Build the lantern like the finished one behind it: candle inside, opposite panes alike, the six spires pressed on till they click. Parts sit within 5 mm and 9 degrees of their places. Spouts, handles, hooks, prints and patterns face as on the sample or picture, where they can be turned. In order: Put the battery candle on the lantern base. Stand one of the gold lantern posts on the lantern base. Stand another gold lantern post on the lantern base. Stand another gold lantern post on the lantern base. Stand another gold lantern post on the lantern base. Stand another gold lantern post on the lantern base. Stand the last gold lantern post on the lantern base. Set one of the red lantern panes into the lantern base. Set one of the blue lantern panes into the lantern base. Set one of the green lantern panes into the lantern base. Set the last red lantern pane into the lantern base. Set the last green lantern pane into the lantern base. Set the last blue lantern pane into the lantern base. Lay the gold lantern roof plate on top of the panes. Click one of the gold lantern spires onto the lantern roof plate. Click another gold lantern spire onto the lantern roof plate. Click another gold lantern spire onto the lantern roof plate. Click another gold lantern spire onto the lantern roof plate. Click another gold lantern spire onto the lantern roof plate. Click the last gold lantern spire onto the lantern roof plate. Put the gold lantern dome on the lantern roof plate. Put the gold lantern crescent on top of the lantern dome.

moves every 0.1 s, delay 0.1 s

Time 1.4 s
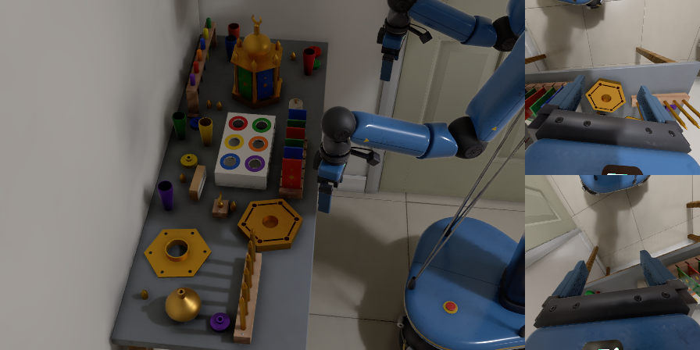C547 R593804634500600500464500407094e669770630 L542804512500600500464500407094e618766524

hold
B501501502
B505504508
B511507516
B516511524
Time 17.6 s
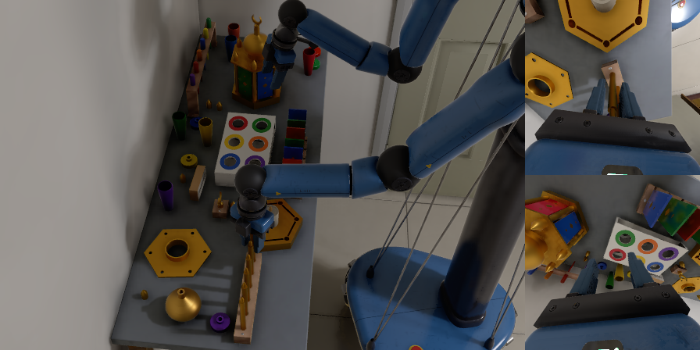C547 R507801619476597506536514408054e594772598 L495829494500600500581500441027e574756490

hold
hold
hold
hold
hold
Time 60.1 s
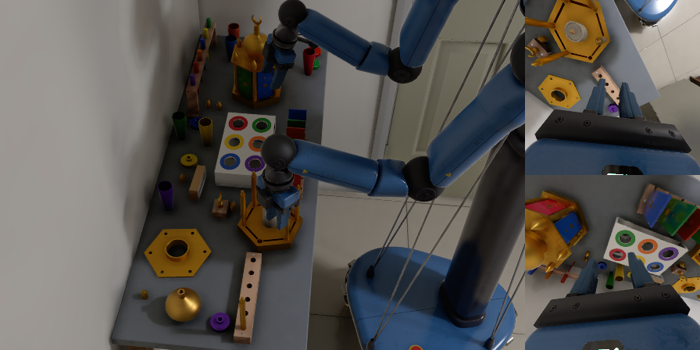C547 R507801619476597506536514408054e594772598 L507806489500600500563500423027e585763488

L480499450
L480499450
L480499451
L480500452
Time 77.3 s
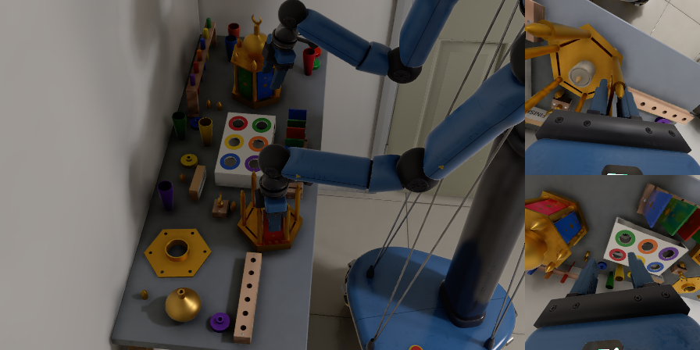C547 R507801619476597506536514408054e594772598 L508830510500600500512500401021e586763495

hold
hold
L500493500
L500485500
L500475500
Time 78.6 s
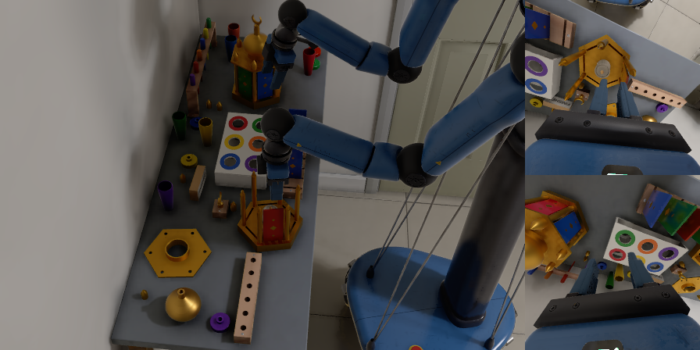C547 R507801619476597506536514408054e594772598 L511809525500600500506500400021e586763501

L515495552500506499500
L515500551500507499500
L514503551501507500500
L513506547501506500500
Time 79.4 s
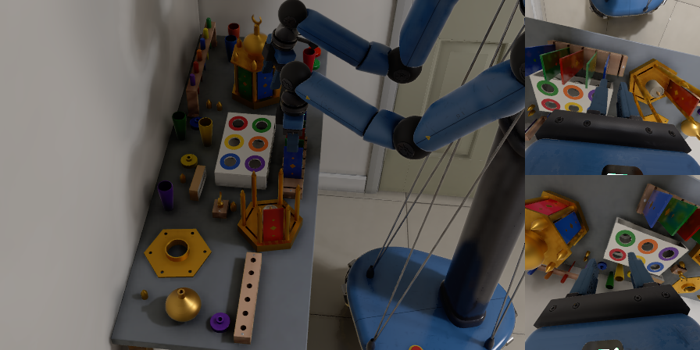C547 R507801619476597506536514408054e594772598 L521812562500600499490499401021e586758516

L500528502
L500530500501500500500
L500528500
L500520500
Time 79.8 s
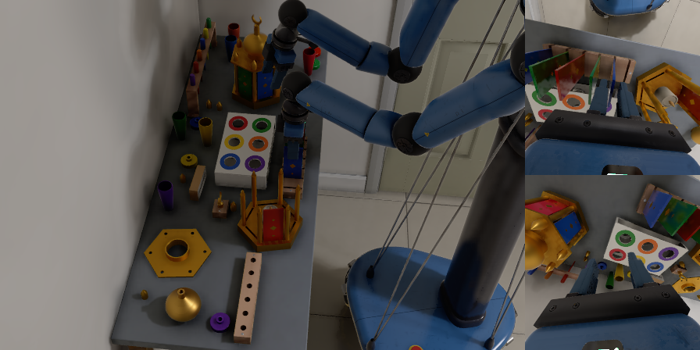C547 R507801619476597506536514408054e594772598 L522823565500600500488500401021e586758518

L500512500
hold
hold
L500500500500500500479
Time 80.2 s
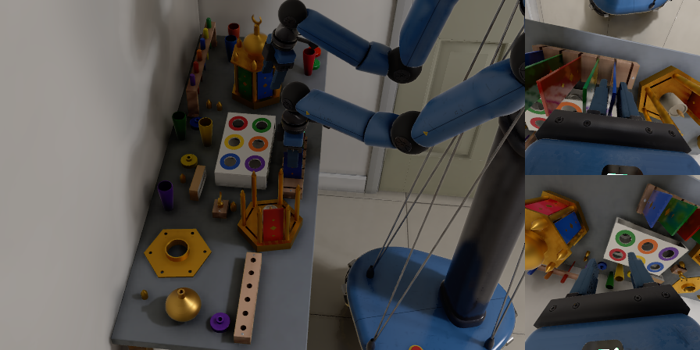C547 R507801619476597506536514408054e594772598 L522830565500600500488500401021e585757518

hold
hold
hold
hold
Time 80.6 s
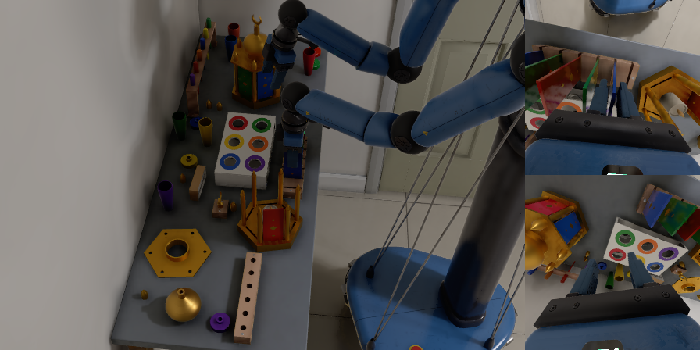C547 R507801619476597506536514408054e594772598 L522830565500600500488500401019e585757518

hold
hold
L501499500
hold
hold
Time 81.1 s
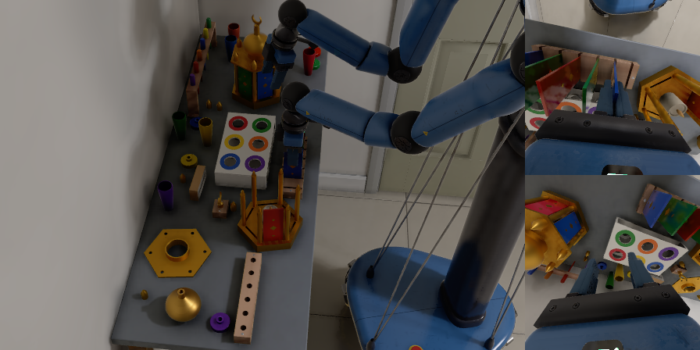C547 R507801619476597506536514408054e594772598 L522830565500600500488500401008e585757518

L500500500
L500499500
L500493500
L500486500
L499482500
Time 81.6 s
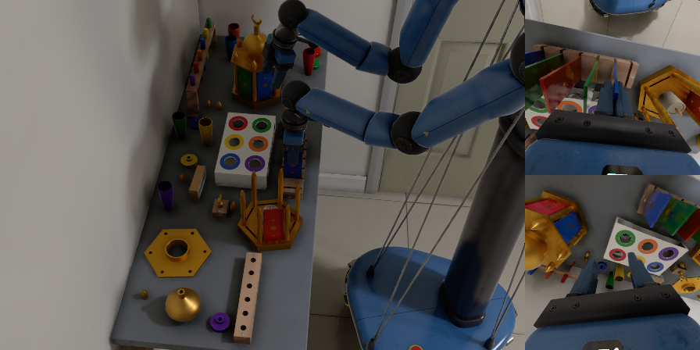C547 R507801619476597506536514408054e594772598 L522828565500600500488500401008e585757518

L497479498500501500500
L489477494500504500500
L478477489500508500500
L466480484501511501500
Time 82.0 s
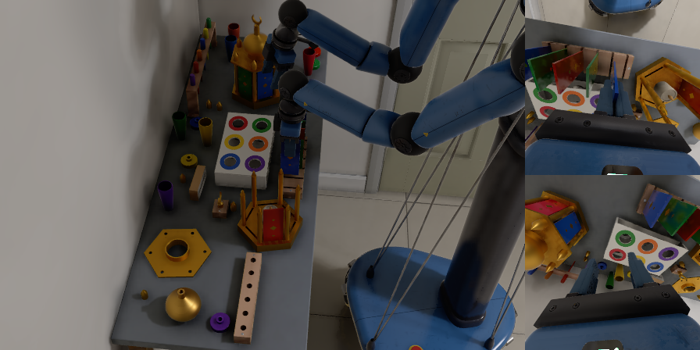C547 R507801619476597506536514408054e594772598 L517817563499600500482500402008e583756517

L457484479501514501500
L452488477500515502500
L452492476500515502500
L455495473500516502500
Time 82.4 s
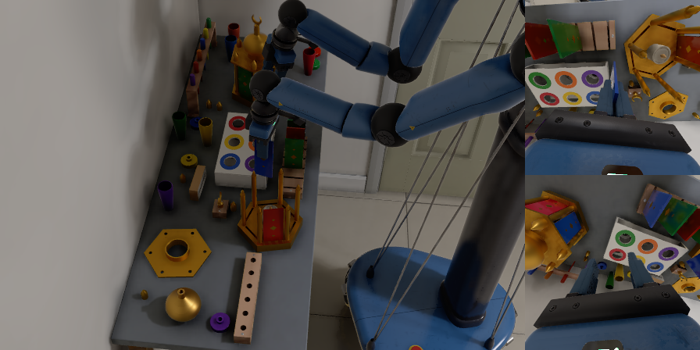C547 R507801619476597506536514408054e594772598 L496812553498600502461501408008e569747516

L459496468500516502500
L467498460499516501500
L475499454499516501500
L485501453499516501500
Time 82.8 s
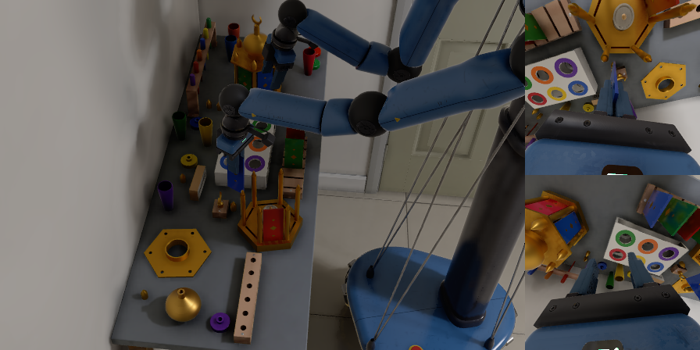C547 R507802619476597506536514408054e594772598 L481811536497600502439499420008e558737510

L495503454499514500500
L507506460499512499500
L517508467499511499500
L522508476499509499500
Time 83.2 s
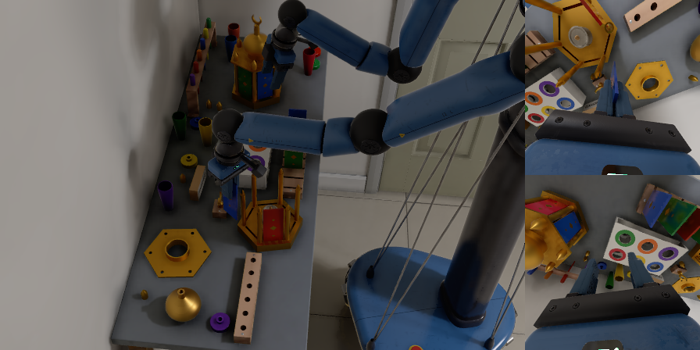C547 R507801619476597506536514408054e594772598 L483814518498600501425499434008e562745501

L522508485499507498500
L518509495499505499500
L515510503
L511512507
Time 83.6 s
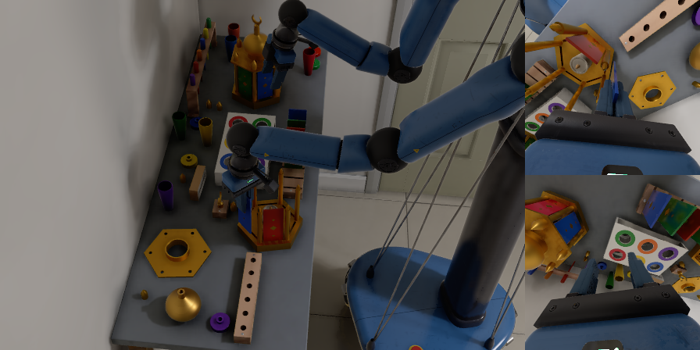C547 R507801619476597506536514408054e594772598 L491818515499600500420499440008e570753499

L509514506500500499500
L506513504
L503510502
L501505501
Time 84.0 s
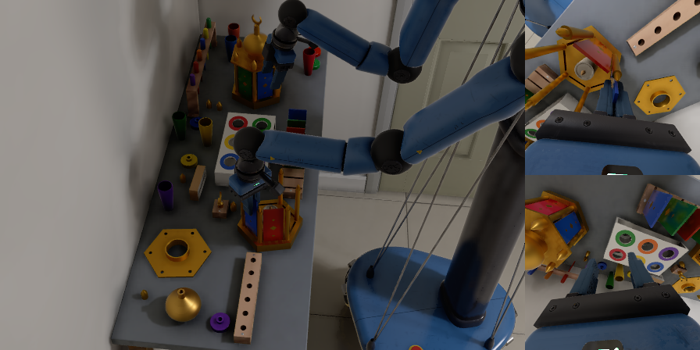C547 R507801619476597506536514408054e594772598 L494823516500600500420500440008e571753499

hold
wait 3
L500500500
L500502499
L500503499
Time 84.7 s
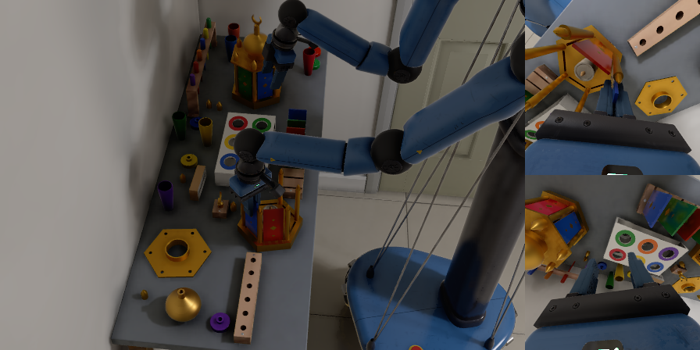C547 R507801619476597506536514408054e594772598 L494824517500600500420500440008e571753499

L500504499
L500505500
L500505500
L500505500
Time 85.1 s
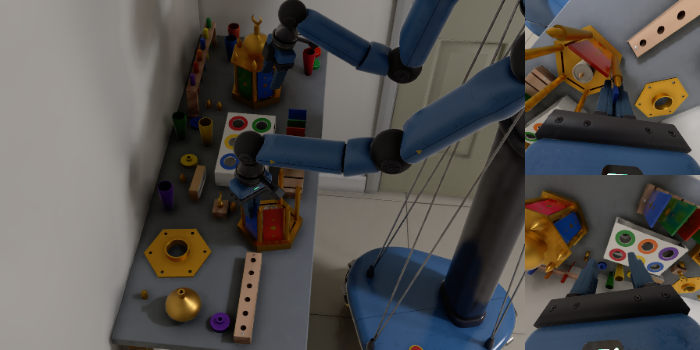C547 R507801619476597506536514408054e594772598 L494826516500600500420500440008e571753499

L500505500
L500505500
L500505500
L500505500
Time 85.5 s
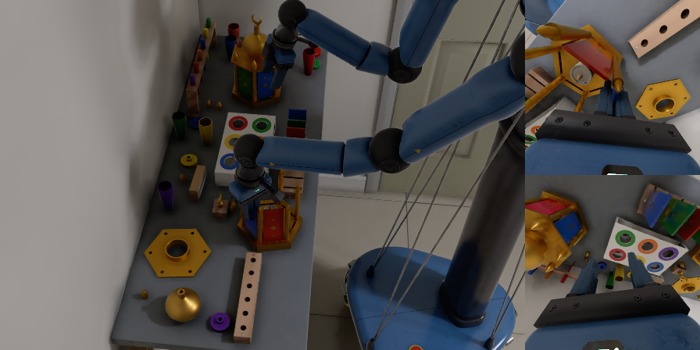C547 R507801619476597506536514408054e594772598 L494828516500600500420500440008e570752500

L500504500
hold
hold
L500500500500500500513
hold
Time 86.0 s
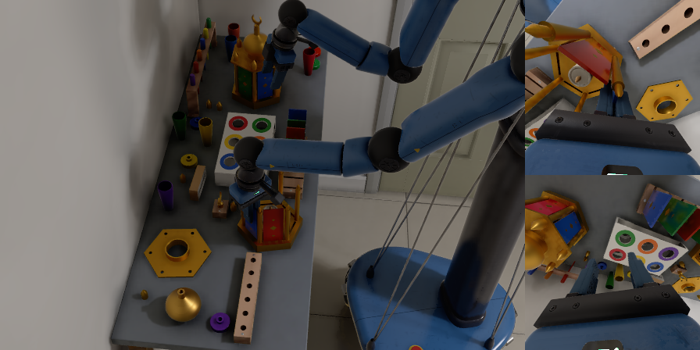C547 R507801619476597506536514408054e594772598 L494830516500600500420500440008e570752500

hold
hold
hold
hold
hold
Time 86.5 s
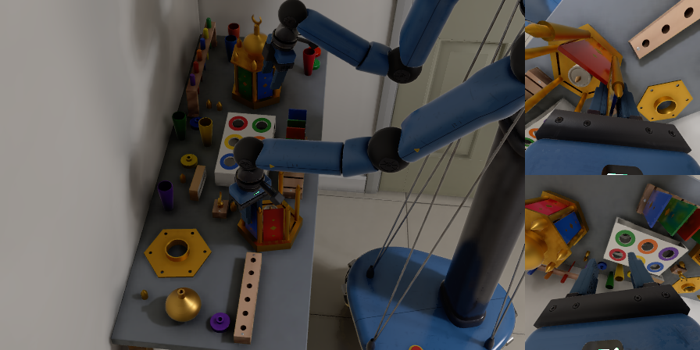C547 R507801619476597506536514408054e594772598 L494830516500600500420500440021e570752500

hold
hold
L501493500
L500485500
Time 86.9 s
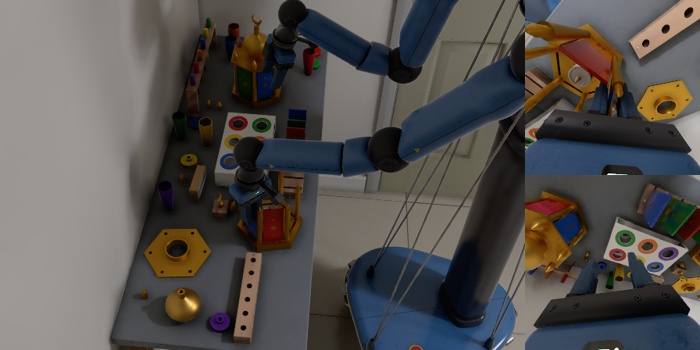C547 R507801619476597506536514408054e594772598 L494830516500600500420500440021e570752500

L500475500
L501468500
L502470501500499500500
L504476504500498500500
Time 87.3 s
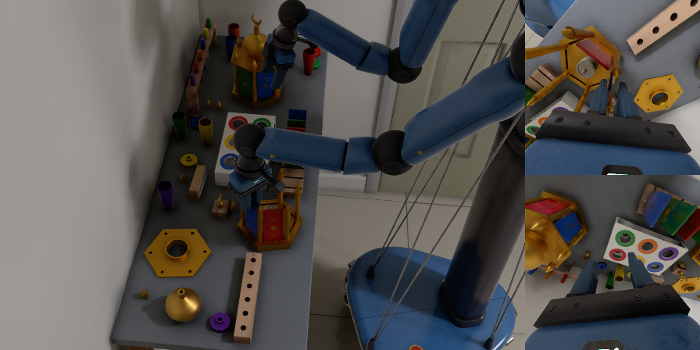C547 R507801619476597506536514408054e594772598 L494818516500600500420500440021e572754499

L508482511500494500500
L513487520500490500500
L516491531500486500500
L517493540500483499500
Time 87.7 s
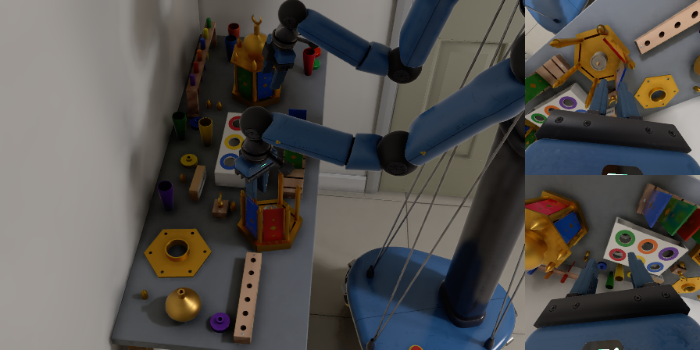C547 R507801619476597506536514408054e594772598 L499810525499600500430500429021e576756502

L517495545500482499500
L517497547500481500500
L520499548500481500500
L523501548501482500500
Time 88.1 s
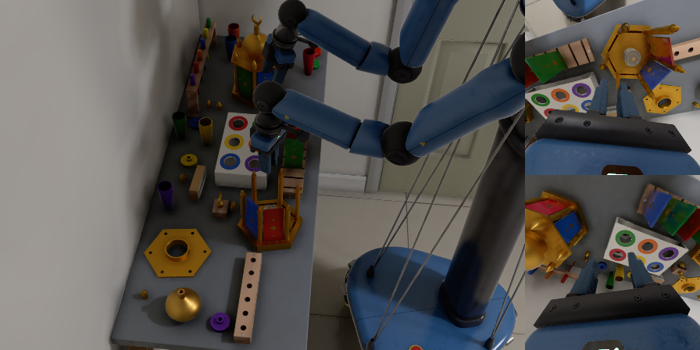C547 R507801619476597506536514408054e594772598 L506809543500600500450500414021e578756508

L525502547501482500500
L525504546500482500500
L523504542500484500500
L520504536501486500500
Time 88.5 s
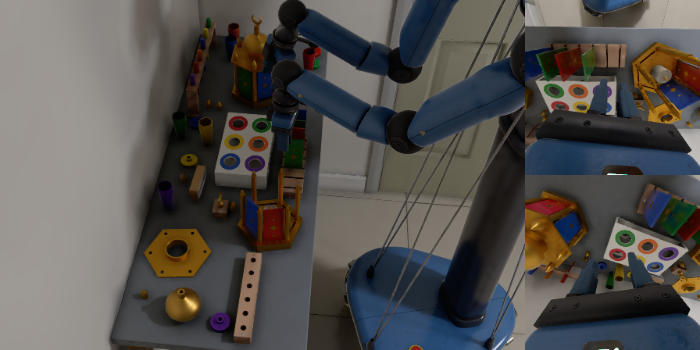C547 R507801619476597506536514408054e594772598 L518810566499600499478499403021e583755519

L515508526501490500500
L510513517500494499500
L505521508500497499500
L502527502
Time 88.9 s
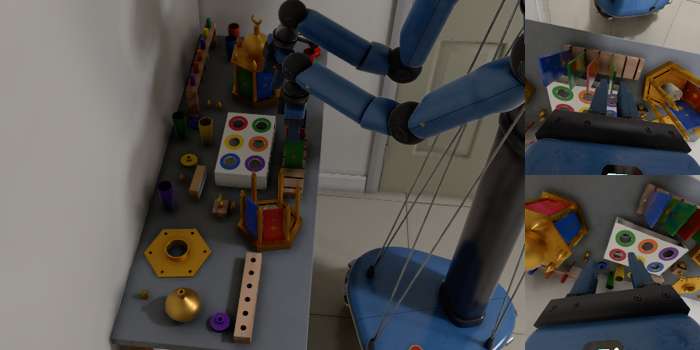C547 R507801619476597506536514408054e594772598 L523817574500600499488499401021e584754523

L500529500
L500527500
L500521500
L500513500
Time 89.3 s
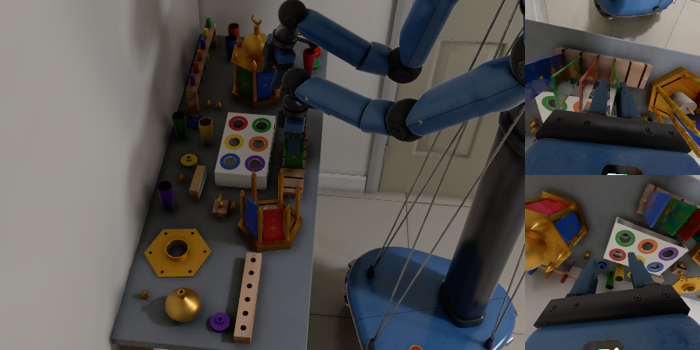C547 R507801619476597506536514408054e594772598 L523828574501600500488500401021e582753524

hold
hold
L500500499500500501479
hold
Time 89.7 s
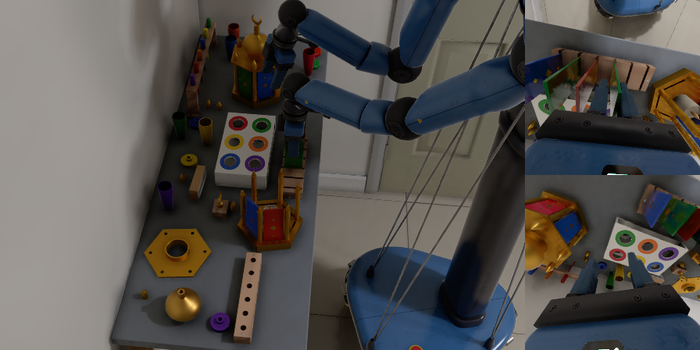C547 R507801619476597506536514408054e594772598 L523830574500600500488500401021e582753524

hold
hold
hold
hold
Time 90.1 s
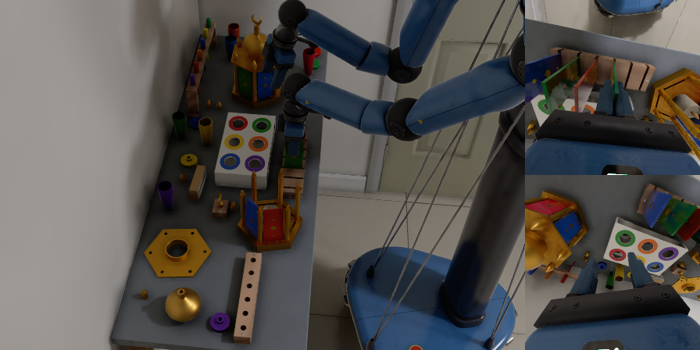C547 R507801619476597506536514408054e594772598 L523830574500600500488500401008e583753524

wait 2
L500493500
L500486500
L501482499500499499500
L502481497500498499500
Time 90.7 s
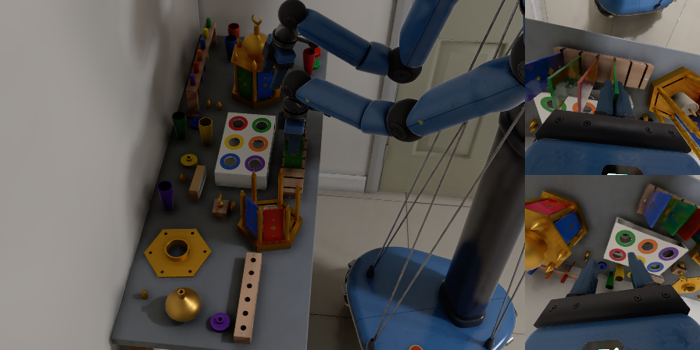C547 R507801619476597506536514408054e594772598 L523826574500600500489500401008e583754523

L502482492500495499500
L504486486500491499500
L506490479500486499500
L507492475499483498500
